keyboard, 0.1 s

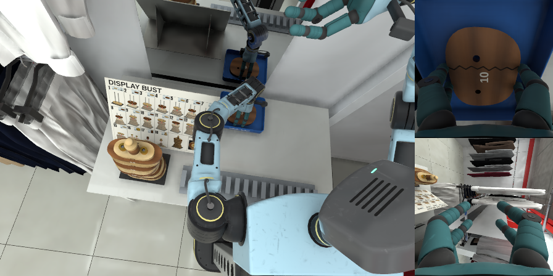R 158 239 298, -96 25 -9, -25 -97 -1, 44, tips 19 -30 131, 19 30 131, -19 30 131, -19 -30 131. L 251 984 487, -1 100 0, -15 0 -99, 112, tips 19 64 131, 19 -66 130, -19 -66 130, -19 64 131. Base. Camera 1006, 9 94 34, 100 -9 0

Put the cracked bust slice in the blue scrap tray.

L> thumb 0 2 -1 index 0 -2 -1 middle 0 -2 -1 ring 0 2 -1
